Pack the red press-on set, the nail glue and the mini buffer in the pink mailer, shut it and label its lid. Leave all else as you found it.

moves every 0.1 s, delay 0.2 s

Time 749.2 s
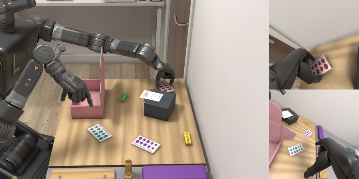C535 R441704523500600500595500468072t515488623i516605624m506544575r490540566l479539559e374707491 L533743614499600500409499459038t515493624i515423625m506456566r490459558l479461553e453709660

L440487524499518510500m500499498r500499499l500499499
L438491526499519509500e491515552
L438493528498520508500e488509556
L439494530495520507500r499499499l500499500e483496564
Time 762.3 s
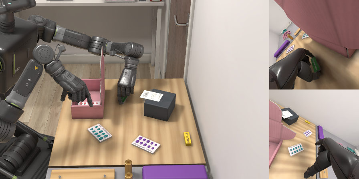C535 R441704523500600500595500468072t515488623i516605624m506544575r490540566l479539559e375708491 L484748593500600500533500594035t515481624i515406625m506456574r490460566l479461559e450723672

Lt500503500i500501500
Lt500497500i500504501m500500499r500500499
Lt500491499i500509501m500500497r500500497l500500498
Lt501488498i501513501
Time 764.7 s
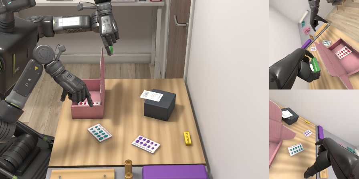C535 R441704523500600500595500468072t515488623i516605624m506544575r490540566l479539559e374707491 L461679593527596507485497599033t515481624i515411626m506455563r490458556l478458551e454681672

L452541503496482498500e499497506
L470556503497481504500e501507505
L483563502497480509500e502515504
L494566502496480511500
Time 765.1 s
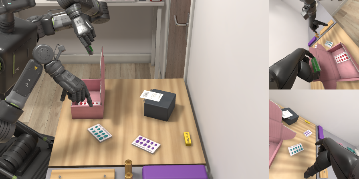C535 R441704523500600500595500468072t515488623i516605624m506544575r490540566l479539559e375708491 L442693594531595509461504592033t515481624i515411626m506455563r490458556l478458551e453678676

L499567502495481511500
L502567502495483510500
L503566502495486509500
L503563502496489507500
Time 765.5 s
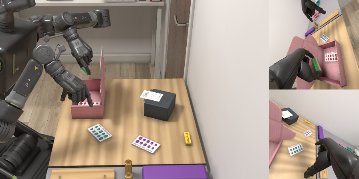C535 R441704523500600500595500468072t515488623i516605624m506544575r490540566l479539559e375708491 L441721595514599509437501578033t515481624i515411626m506455563r490458556l478458551e455693677

L502557502497492504500
L501542501498496502500e495525508
L500526501
L500511501
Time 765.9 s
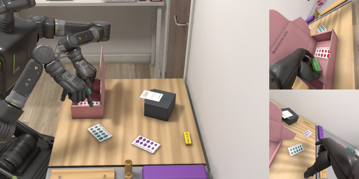C535 R441704523500600500595500468072t515488623i516605624m506544575r490540566l479539559e375708491 L441742595506600507429500570033t515481624i515411626m506455563r490458556l478458551e453708681

hold
hold
Lr500499500
Lt500495499i500505500
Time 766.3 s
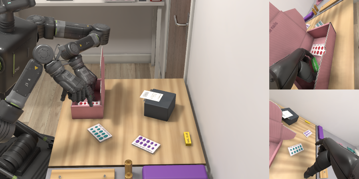C535 R441704523500600500595500468072t515488623i516605624m506544575r490540566l479539559e374707491 L441747595506600506429500570033t515481624i515411626m506455563r490458556l478458551e452710682

Lt500501500i500499500r500501500
Lr500501500
Lt500502500i500499500
Lt500502500i500498500
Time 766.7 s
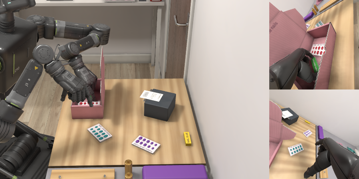C535 R441704523500600500595500468072t515488623i516605624m506544575r490540566l479539559e374708491 L441747595506600506429500570035t515482624i515409626m506455563r490458556l478458551e452710682

Lt500503500i500497500
Lt500512500i500493500m500501505r500501504l500501501
Lt500514500i500496500m500502507l501503503
Li500499500m500501508r500501507l501502506
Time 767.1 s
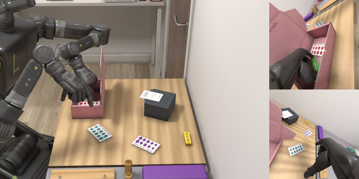C535 R441704523500600500595500468072t515488623i516605624m506544575r490540566l479539559e374708491 L441747595506600506429500570042t515487624i515405626m506455564r490459557l478458551e452710682

Lt500506500i500502500m500500506l501501504
Li500503500m500500504r500500504l500500502
Li500504500m500500503r500500502l500500502
L499488501500499500500r500500502
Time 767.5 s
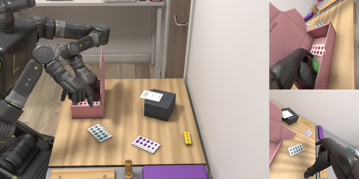C535 R441704523500600500595500468072t515488623i516605624m506544575r490540566l479539559e374707491 L441747595506600506429500570053t515498624i515405626m506457572r490460564l478460556e452710682

L498470501
L496451503500498500500r500500501l500500502
L494440506500497500500e505463492
L493435512500494499500e504448499
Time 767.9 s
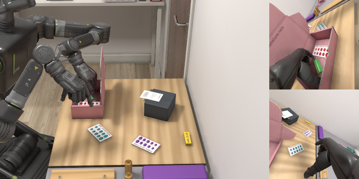C535 R441704523500600500595500468072t515488623i516605624m506544575r490540566l479539559e374707491 L441737595506600506427500569052t515499624i515408626m506457574r490460566l478460558e454704680

L492435519499492499500e498437509
L496439529498491498500e490437526
L502445539496491497500l501501500e482449543
L513458548494492495500e478476557
